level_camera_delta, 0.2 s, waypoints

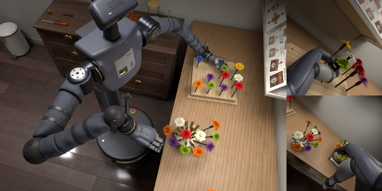R 1 836 318, 0 100 -1, 98 0 -20, 96, tips 15 -12 123, 21 106 124, 4 106 125, -13 107 122, -28 104 102. L 533 1160 937, 12 13 -98, -99 3 -12, 6, tips 15 -35 124, 24 -56 125, 6 -55 124, -10 -41 57, -22 -40 52. Base. Camera 2076, -1 84 54, 100 1 0

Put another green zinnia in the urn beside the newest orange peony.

R500500500t500500500 L500471500500500499494t501490497i499506498m499504499r500500499l500500500 B500500500
